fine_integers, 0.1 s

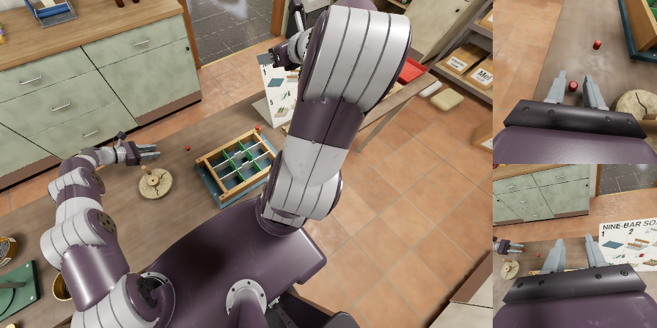R 436 -408 393, 82 7 -57, 9 -100 0, 40. L 597 41 30, 0 -83 -56, -100 0 0, 34. Base. Camera -4 -37 775, 39 -26 -88, -56 -83 0
43598,-40815,39291,-27452,-1152,-14307,3960,59730,4059,2998,16294,-16359,8690,3400,0,0,0

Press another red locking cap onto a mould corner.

43584,-40792,39301,-27455,-1157,-14310,3960,59750,4083,2189,16320,-16352,8734,3400,8,2,-1
